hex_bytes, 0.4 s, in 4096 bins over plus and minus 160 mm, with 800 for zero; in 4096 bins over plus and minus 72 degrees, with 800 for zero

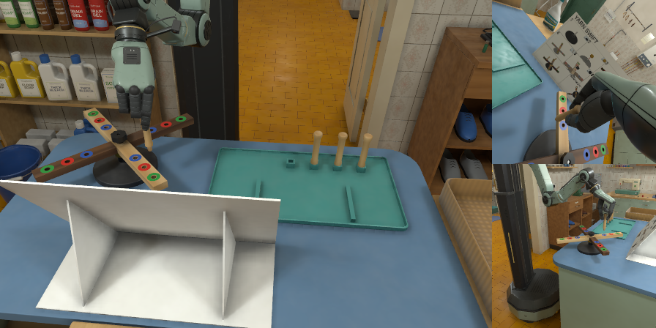R -223 449 741, -9 100 -3, 18 -1 -98, 3, tips 20 40 149, 21 69 150, 8 54 76, -13 51 67. Camera 1480, 0 61 79, 100 0 0

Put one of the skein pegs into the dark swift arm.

29E7C77A27DD80C6FCFFF800800800800800800800800800800800800
